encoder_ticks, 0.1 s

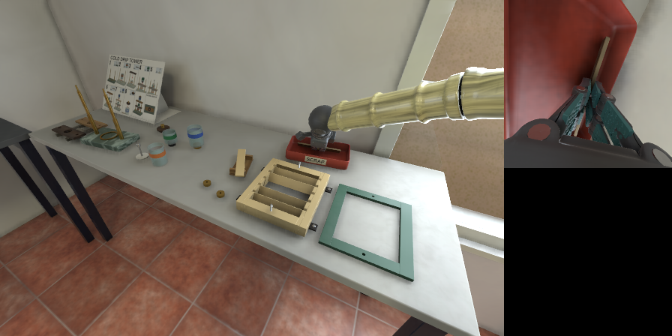R joints 121 21 47 90 75 50 -3, 957 -86 32, 64 -9 -76, 75 -12 65, 5. Torso joints 454. Base. Camera 136 17 498, 79 16 -59, 20 -98 0
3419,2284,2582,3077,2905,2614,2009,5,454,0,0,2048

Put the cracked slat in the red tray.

3420,2284,2582,3078,2905,2614,2009,18,454,0,0,2048
